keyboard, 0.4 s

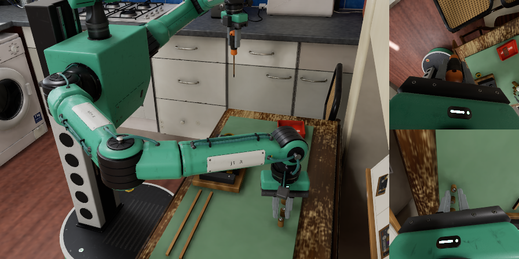R 191 669 691, 0 100 0, -99 0 10, 19. L 136 447 1420, 0 100 -1, 55 -1 -83, 31. Base. Camera 1469, -2 51 86, 100 5 0

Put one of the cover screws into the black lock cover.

R> a1 f6 L> x31
